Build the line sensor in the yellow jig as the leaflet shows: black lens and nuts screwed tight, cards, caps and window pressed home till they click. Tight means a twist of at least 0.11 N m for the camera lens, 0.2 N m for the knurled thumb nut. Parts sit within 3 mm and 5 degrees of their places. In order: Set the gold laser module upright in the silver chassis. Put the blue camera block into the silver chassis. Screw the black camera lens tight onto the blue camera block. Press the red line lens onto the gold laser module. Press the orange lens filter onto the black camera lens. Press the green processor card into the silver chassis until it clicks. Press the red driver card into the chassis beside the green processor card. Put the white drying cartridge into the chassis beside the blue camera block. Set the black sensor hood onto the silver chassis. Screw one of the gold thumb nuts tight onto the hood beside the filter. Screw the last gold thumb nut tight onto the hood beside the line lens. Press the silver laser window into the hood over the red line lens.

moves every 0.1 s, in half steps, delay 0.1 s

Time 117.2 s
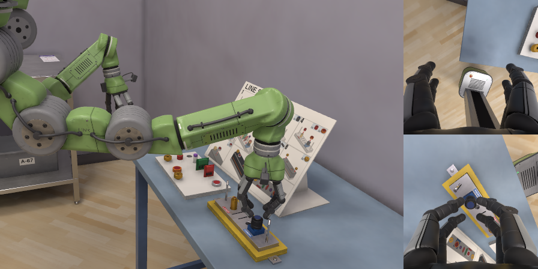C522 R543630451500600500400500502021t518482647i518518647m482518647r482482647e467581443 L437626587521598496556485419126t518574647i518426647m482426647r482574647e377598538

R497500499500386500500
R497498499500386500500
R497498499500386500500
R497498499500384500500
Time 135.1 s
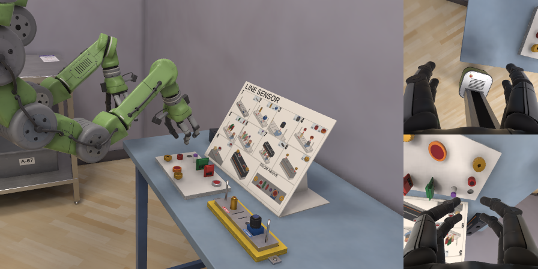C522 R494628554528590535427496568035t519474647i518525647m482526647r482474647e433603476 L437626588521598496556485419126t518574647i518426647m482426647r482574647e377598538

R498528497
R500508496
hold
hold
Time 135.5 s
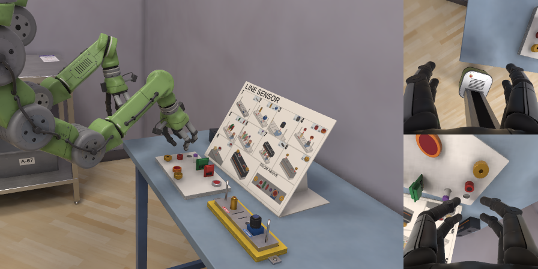C522 R494634555529588537421500561035t519474647i518525647m482526647r482474647e431606475 L437626588521598496556485419126t518574647i518426647m482426647r482574647e377598538

hold
hold
hold
hold
hold
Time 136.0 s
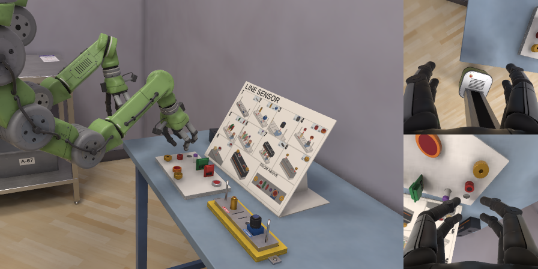C522 R494634555529588537421500562035t519474647i518525647m482526647r482474647e431606475 L437626588521598496556485419126t518574647i518426647m482426647r482574647e377598538

R500498496
hold
hold
hold
R500520496
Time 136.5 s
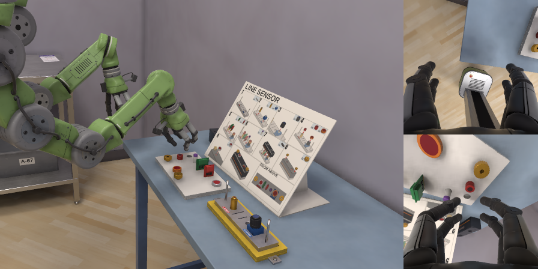C522 R494634555529588537421500562035t519474647i518525647m482526647r482474647e431606475 L437626588521598496556485419126t518574647i518426647m482426647r482574647e377598538

R500540493
R499542494
R500532496
R498520497
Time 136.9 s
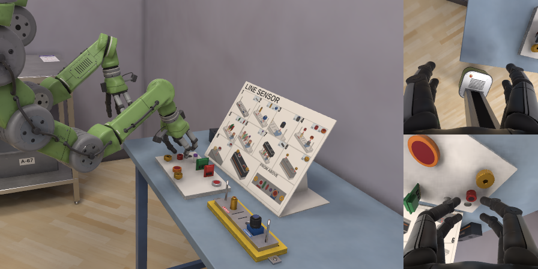C522 R494642554529588537421500562035t519474647i518525647m482526647r482474647e430609473 L437626588521598496556485419126t518574647i518426647m482426647r482574647e377598538

hold
hold
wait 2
Rt500505500i500495500m500495500r500506500
hold
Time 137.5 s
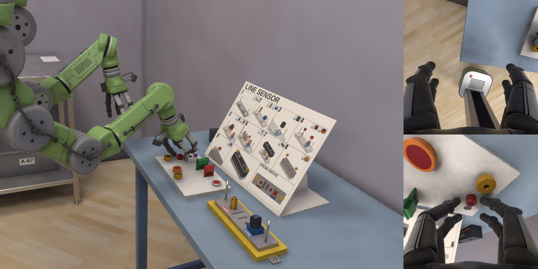C522 R494643554529588537421500562035t519475647i518525647m482526647r482474647e430609472 L437626588521598496556485419126t518574647i518426647m482426647r482574647e377598538

Rt500505500i500495500m500495500r500506500
Rt500505500i500495500m500495500r500506499
Rt500505500i500495500m500495500r500506500
Rt500505500i500495500m500495500r500506500
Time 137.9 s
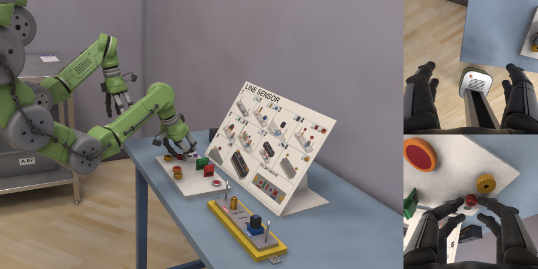C522 R494643554529588537421500562022t519482647i518519647m482519647r482482647e430609472 L437626588521598496556485419126t518574647i518426647m482426647r482574647e377598538

Rt500505500i500495500m500495500r500505500
Rt499500500i500499500m500495500r500506500
Rt500499500m500495500r500506500
Rm500495500r500506500
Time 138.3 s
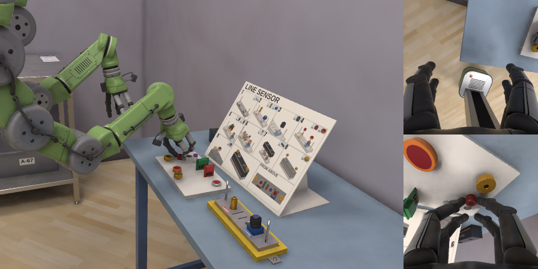C522 R494643554529588537421500562019t518484647i518518647m482513647r482489647e430609472 L437626588521598496556485419126t518574647i518426647m482426647r482574647e377598538

Rm500495500r500506500
R499500498m500495500
Rm500495500
Rt500507498i500491497m500493497r500508496
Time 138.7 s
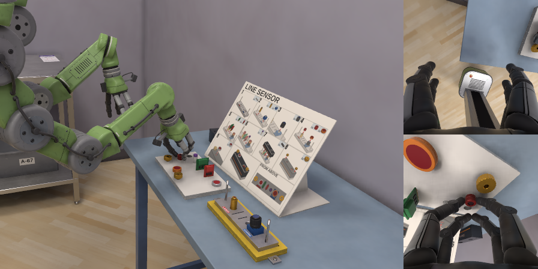C522 R494643554529588537421500562019t519483647i518518647m482508647r482494648e430609472 L437626588521598496556485419126t518574647i518426647m482426647r482574647e377598538

Rt500516493i500478490m500480488r500521487
Rt500524488i500467482m500470479r500532478
R499492498t500519491i500473487m500476485r500525484
R499480498t500511496i500483494m500486493r500516492
R499472498t500510496i500484494r500515492
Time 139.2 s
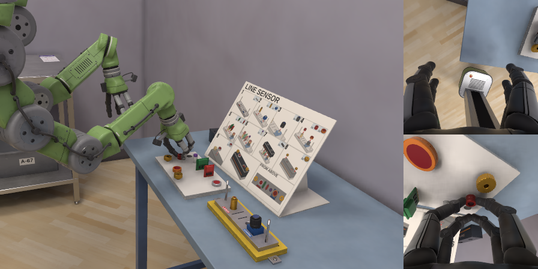C522 R494643554529588537421500562014t519486646i518515646m482506645r482496646e430609473 L437626588521598496556485419126t518574647i518426647m482426647r482574647e377598538

R499470498
R498476497
hold
hold
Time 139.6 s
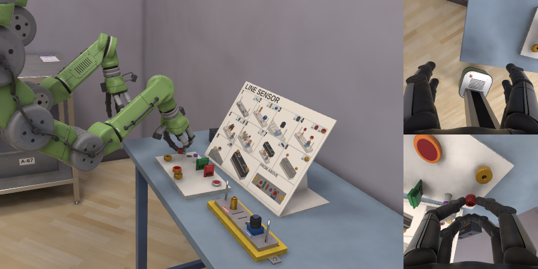C522 R494637554529588537421500562015t519485646i518516646m482507646r482496646e431608473 L437626588521598496556485419126t518574647i518426647m482426647r482574647e377598538

R499498498
hold
R499498498
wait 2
R500484493
R506468483500502500500
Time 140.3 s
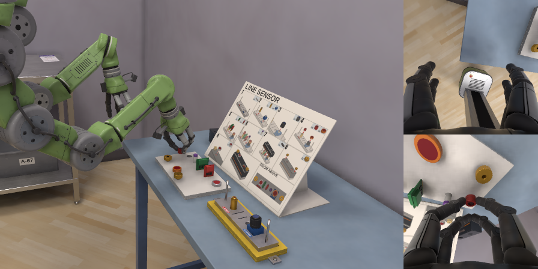C522 R494637554529588537421500562015t519485646i518516646m482507646r482496646e431608474 L437626588521598496556485419126t518574647i518426647m482426647r482574647e377598538

R519460457500504500500
R533462430498506501500
R540468414498506501500t500512495i500482492m500484492r500517491
R545478409500506500500t500515494i500478490m500480490r500520489
